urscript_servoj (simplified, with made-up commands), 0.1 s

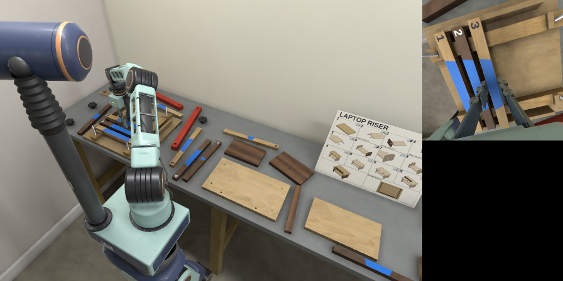R joints -34 60 33 64 -32 65 -23, 436 492 80, 0 -1 -100, 100 0 0, 25. Torso joints 401. Base. Camera -328 -409 991, 64 34 -68, 48 -88 2
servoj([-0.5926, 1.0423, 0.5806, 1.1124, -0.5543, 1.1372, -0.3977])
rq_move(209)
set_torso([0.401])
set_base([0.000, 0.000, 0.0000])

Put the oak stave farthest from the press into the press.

servoj([-0.5966, 1.0538, 0.5758, 1.1139, -0.5576, 1.1227, -0.3943])
rq_move(227)
